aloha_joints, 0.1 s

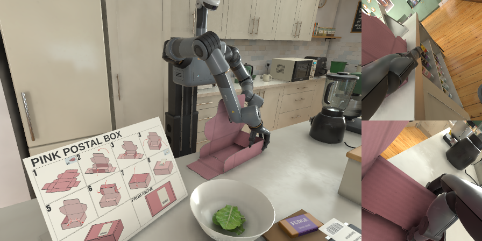R joints 100 28 -139 97 54 15 35, 490 32 945, 1 0 -100, -2 100 0, 60, tips 16 -1 123, 26 72 124, 6 78 125, -13 54 121. L joints -11 53 -36 135 59 -51 -41, 316 92 931, 3 -14 -99, -14 98 -14, 28, tips 58 -103 74, 33 -141 99, 6 -153 101, -22 -143 99. Torso joints 814. Base. Camera 1090 -870 1448, -76 55 -35, 57 82 2
[-0.195, 0.921, -0.621, 2.349, 1.038, -0.893, -0.716, 0.29, 0.058, -0.103, 0.074, 0.033, -0.141, 0.099, 0.006, -0.153, 0.101, -0.022, -0.143, 0.099, 1.752, 0.493, -2.420, 1.688, 0.942, 0.256, 0.603, 0.62, 0.016, -0.001, 0.123, 0.026, 0.072, 0.124, 0.006, 0.078, 0.125, -0.013, 0.054, 0.121, 0.814, 0.000, 0.000, 0.000]

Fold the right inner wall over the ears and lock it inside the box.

[-0.197, 0.917, -0.614, 2.347, 1.031, -0.890, -0.699, 0.29, 0.058, -0.103, 0.074, 0.033, -0.144, 0.095, 0.006, -0.153, 0.101, -0.022, -0.146, 0.092, 1.739, 0.497, -2.412, 1.703, 0.934, 0.250, 0.589, 0.58, 0.017, 0.001, 0.124, 0.026, 0.072, 0.124, 0.006, 0.073, 0.125, -0.013, 0.052, 0.121, 0.814, 0.000, 0.000, 0.000]
